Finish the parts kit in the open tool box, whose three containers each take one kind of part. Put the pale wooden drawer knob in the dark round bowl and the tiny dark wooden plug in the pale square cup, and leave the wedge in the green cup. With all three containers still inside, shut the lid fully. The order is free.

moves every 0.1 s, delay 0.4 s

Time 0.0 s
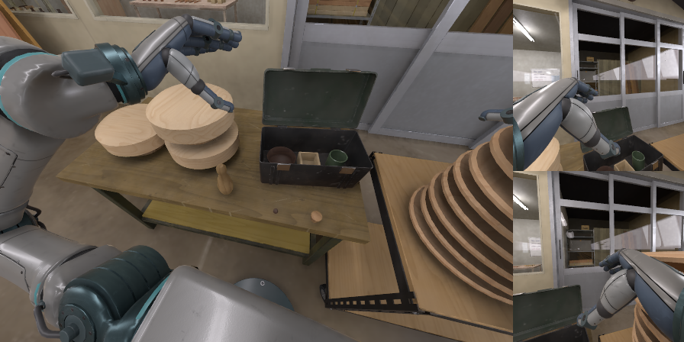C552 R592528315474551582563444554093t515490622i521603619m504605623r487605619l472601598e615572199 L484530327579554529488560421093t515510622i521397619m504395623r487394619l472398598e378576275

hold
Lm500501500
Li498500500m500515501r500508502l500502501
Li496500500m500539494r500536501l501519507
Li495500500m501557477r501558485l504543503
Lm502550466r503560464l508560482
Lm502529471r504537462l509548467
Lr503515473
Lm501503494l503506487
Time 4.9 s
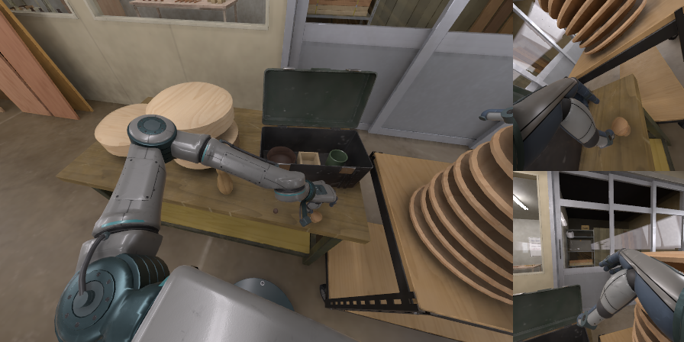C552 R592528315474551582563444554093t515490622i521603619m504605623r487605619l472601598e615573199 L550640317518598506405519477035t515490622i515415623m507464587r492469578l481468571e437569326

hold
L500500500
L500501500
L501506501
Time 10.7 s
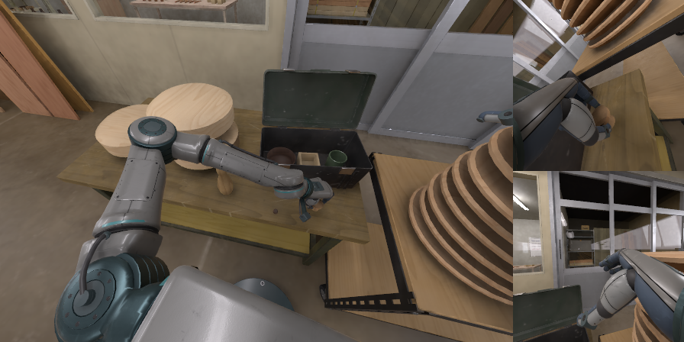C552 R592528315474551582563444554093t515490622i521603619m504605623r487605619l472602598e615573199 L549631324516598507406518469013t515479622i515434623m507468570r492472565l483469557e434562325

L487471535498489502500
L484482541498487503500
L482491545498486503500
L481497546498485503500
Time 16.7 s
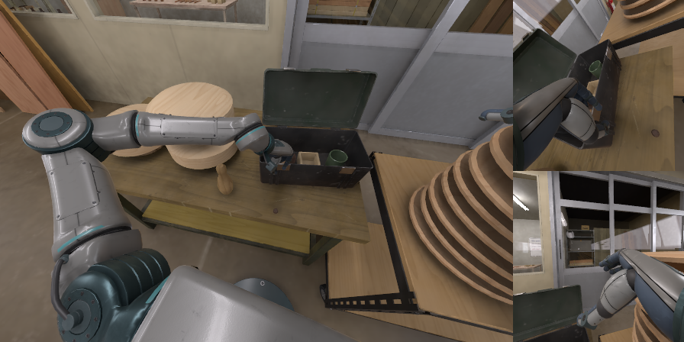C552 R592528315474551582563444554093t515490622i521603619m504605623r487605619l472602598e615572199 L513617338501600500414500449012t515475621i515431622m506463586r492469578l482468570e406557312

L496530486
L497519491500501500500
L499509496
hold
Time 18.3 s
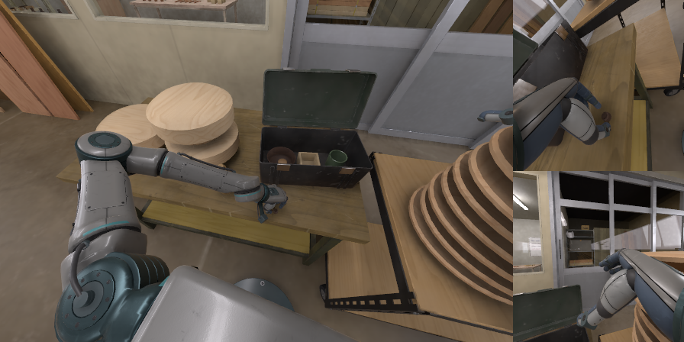C552 R592528315474551582563444554093t515490622i521603619m504605623r487605619l472602598e615572199 L514655325501600498410500457016t515477622i515429623m506463587r492468578l481468571e411572317

hold
L500501500
L500503500
Lt500499500
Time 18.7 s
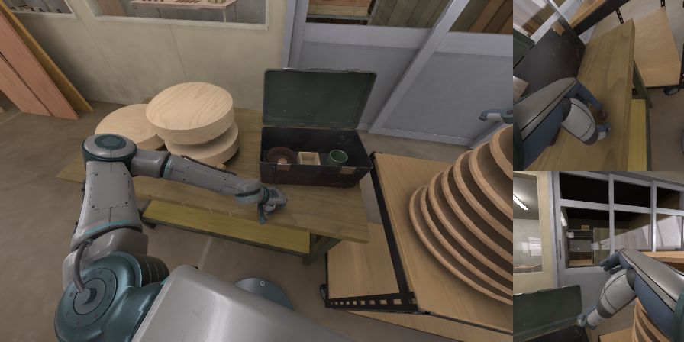C552 R592528315474551582563444554093t515490622i521603619m504605623r487605619l472602598e615572199 L514657325501600498410500457016t515477622i515429623m506463587r492468578l481468571e412573318

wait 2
L500501501t500495501i500504500
L500500501t500496500
Lt500495500i500505500
Lt500494500i501505500
Lt500495500i501505499
Lt500495500i501505499
Lt500494500i500502500
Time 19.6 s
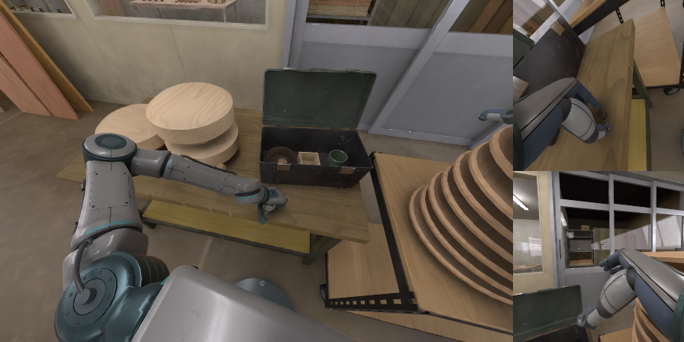C552 R592528315474551582563444554093t515490622i521603619m504605623r487605619l472602598e615572199 L514657325501600498410500457011t515474622i515433623m506463587r492468578l481468571e412573318

Li499498501
Lt500493499
L500500501t500493499i500503499
L500494501t500498499i500501500
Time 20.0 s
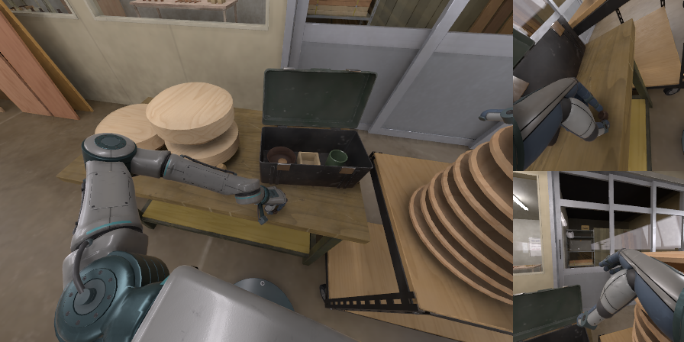C552 R592528315474551582563444554093t515490622i521603619m504605623r487605619l472602598e615572199 L514657325501600498410500457005t515471622i516438622m506463587r492468578l481468571e412573318

L500488500t501496498i501506499m500501499r500501499l501500499
L500486500t501491496i501510498m500502496r500501496l502501496
L500487500t501491497m500502496
L500492500m500502496r500501496l502501496
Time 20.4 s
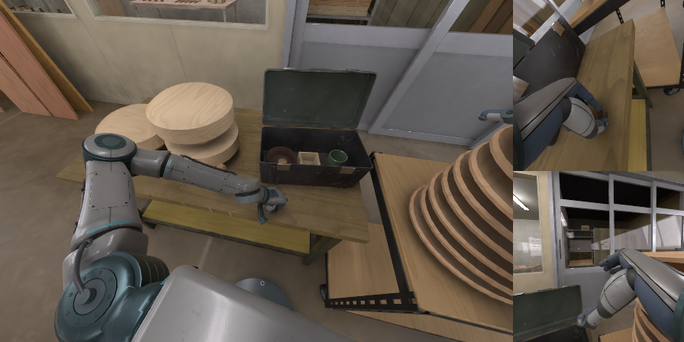C552 R592528315474551582563444554093t515490622i521603619m504605623r487605619l472602598e615572199 L514657325501600498410500457001t515466623i515436622m506463587r492468578l481468571e411572318

Lm500502496r500501496l502501496
Lm500502496r500501496l501501496
Lm500501496r500501496l501501496
L500499500m501501496r500501496l501500496
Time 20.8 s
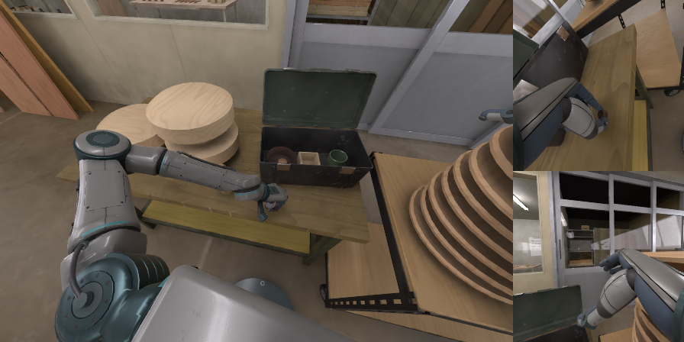C552 R592528315474551582563444554093t515490622i521603619m504605623r487605619l472602598e615572199 L514651325501600499410500457000t515466622i516437622m506465583r492469575l483469567e410569317

L502492502m501501496r500501496
L503483504500499500500m500501496r500501496l500500498
L505471507500498500500m500501496r500501496l500500498e499489498
L507461510500497500500e498485497
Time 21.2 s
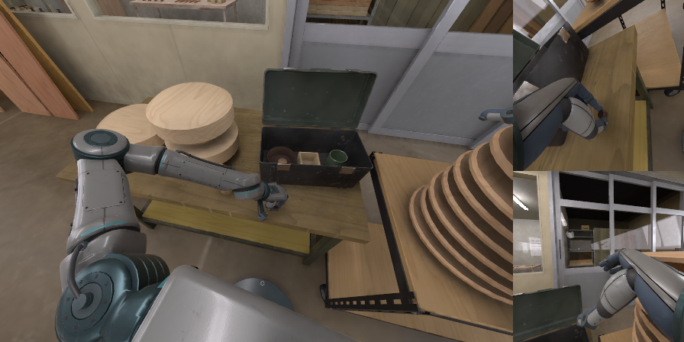C552 R592528315474551582563444554093t515490622i521603619m504605623r487605619l472602598e615572199 L514651325501600498410500457000t515466622i516437622m506467579r492471571l484470562e410569317

L508454512500497500500m500500497r500500497l500499499e501481497
L509451513499497501500e503479498
L511449515499496500500
L513453518500495500500m500499498r500499497
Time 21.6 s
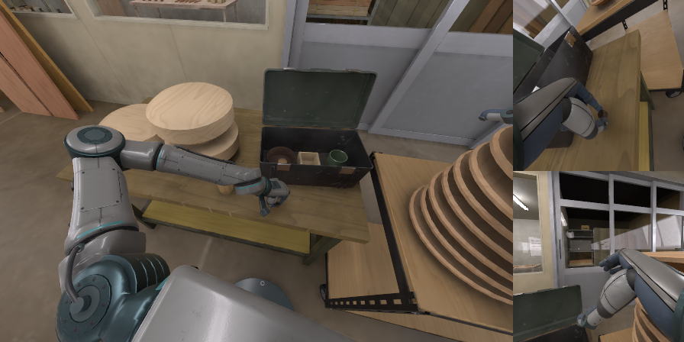C552 R592528315474551582563444554093t515490622i521603619m504605623r487605619l472602598e615573199 L515641328501600499411500455000t515466622i516437622m507468574r492472567l483470558e410564316

L519463527500494501500
L526474536499493501500
L530486541499493500500
L531495543500492500500
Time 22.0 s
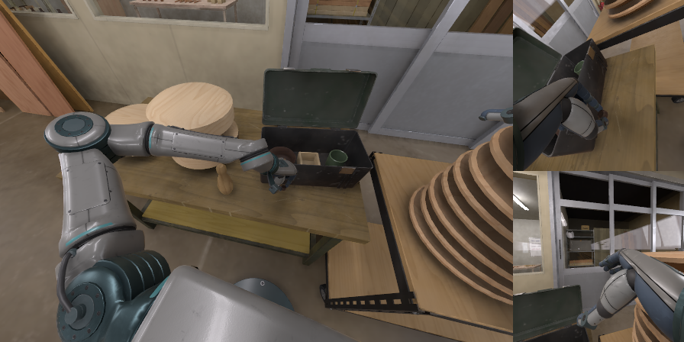C552 R592528315474551582563444554093t515490622i521603619m504605623r487605619l472602598e615572199 L519620334501600498414500450000t515466622i516437622m507468572r492472565l483469557e413555316

L531500544501492500500
L531502543501492500500
L530508542500492500500
L529514541501492500500
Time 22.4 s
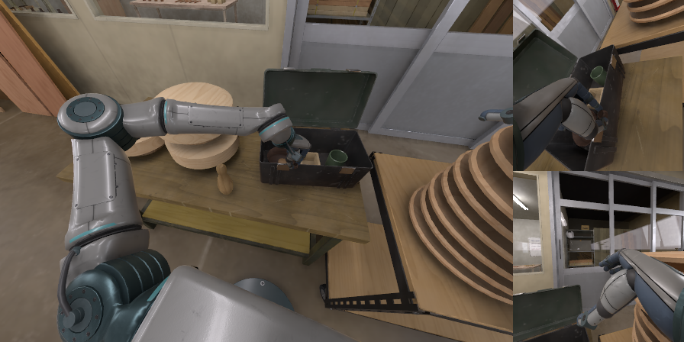C552 R592528315474551582563444554093t515490622i521603619m504605623r487605619l472602598e615572199 L532610352500600496420498440000t515466622i516437622m507467570r493471564l483469557e428550321

L525521536501493500500
L520525530501495500500
L513522520501496499500
L507516512
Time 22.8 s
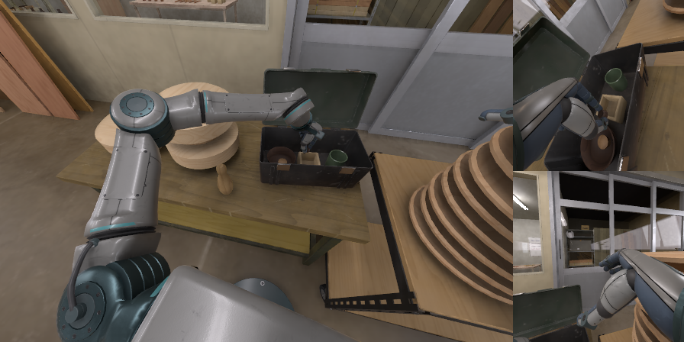C552 R592528315474551582563444554093t515490622i521603619m504605623r487605619l472602598e615572199 L544612369499600496427496432000t515466622i516437622m507467570r493471564l483469557e447553325

L502509506501499500500
hold
L500501500
hold
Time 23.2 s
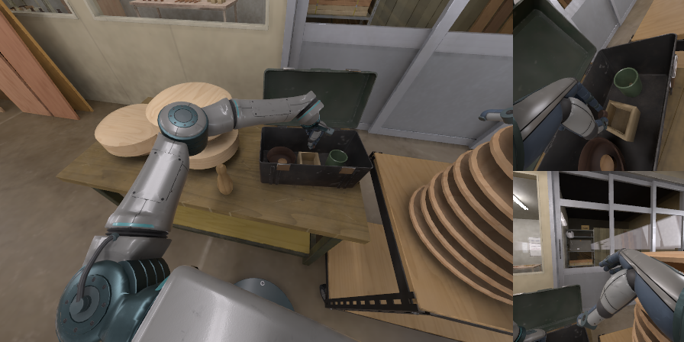C552 R592528315474551582563444554093t515490622i521603619m504605623r487605619l472602598e615572199 L552621380500600496432497427000t515466622i516437622m507467570r493471564l483469557e458560325

L500502500
L501508501500500501500
L503516501499500503500
L505526502497500504500
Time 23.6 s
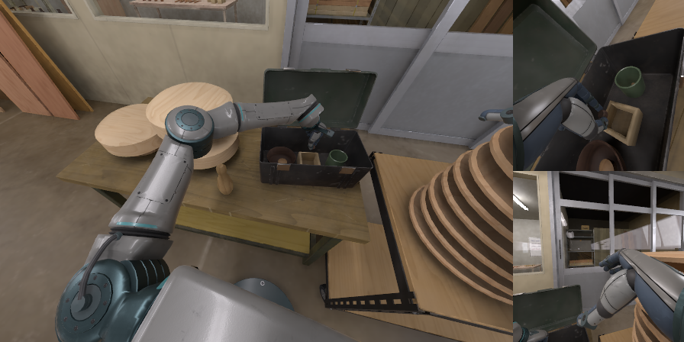C552 R592528315474551582563444554093t515490622i521603619m504605623r487605619l472602598e615572199 L553622381500600496433497426000t515466622i516437622m507467570r493471564l483469557e459561325

L506533502497500505500
L505532502498500504500
L503527501499500502500
L501522501
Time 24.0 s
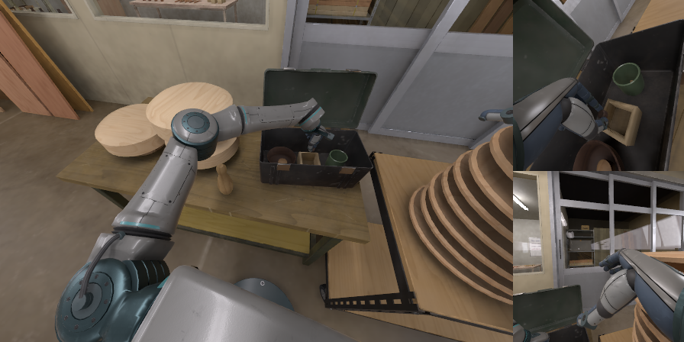C552 R592528315474551582563444554093t515490622i521603619m504605623r487605619l472602598e615572199 L554629381496600494433493426000t515466622i516437622m507467570r493471564l483469557e463564325

L499519500
L500519500
L500519500
L500517500
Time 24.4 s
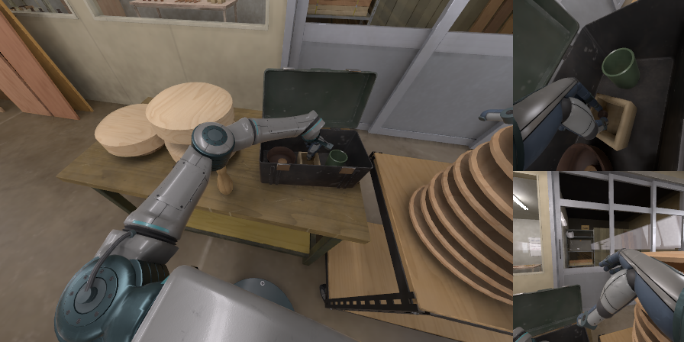C552 R592528315474551582563444554093t515490622i521603619m504605623r487605619l472602598e615572199 L555641382492599492433488427000t515466622i516437622m507467570r493471564l483469557e469571324

L500514500t501494499i501507499
L500508501t500498500i500502500r500500499
L500502501t500501500i500499500r500500501l500500501
Lt500503499i499496500r500500501l501500500
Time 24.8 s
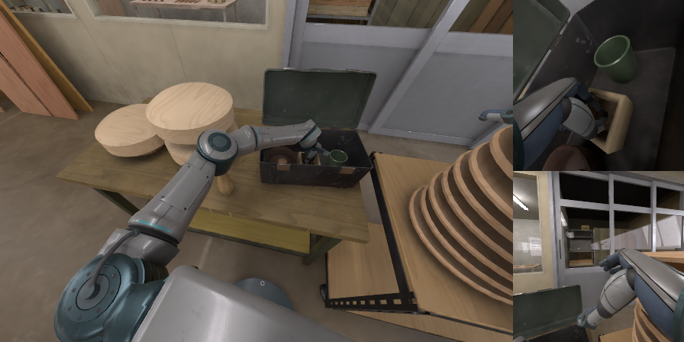C552 R592528315474551582563444554093t515490622i521603619m504605623r487605619l472602598e615572199 L555650382492599492433489427000t515466622i516437622m507467570r493471564l483469557e470576324

L501501501l501500500
Ll501500500
Li500499500l499500500
L500501500i500501500l499500500
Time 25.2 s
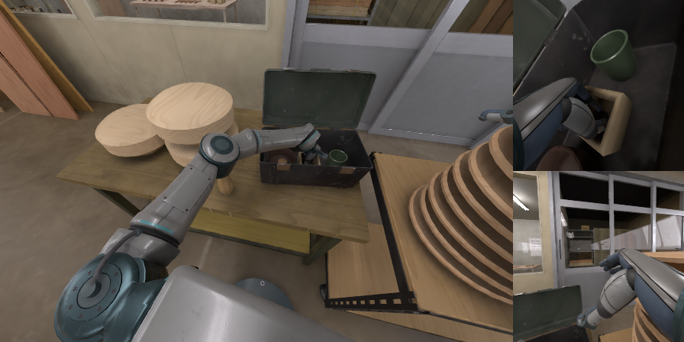C552 R592528315474551582563444554093t515490622i521603619m504605623r487605619l472602598e615573199 L555651382492599492433489426002t515468622i515436622m507467570r493471564l483469557e471577324

Ll500500501
L500499500r499499500l501500500
L500493500501499499500
L500484500503499497500
L498475500504498496500t500502500i500499500m500500503r500500503l500500502
L497468500505497496500m500499510r499499505l500500508
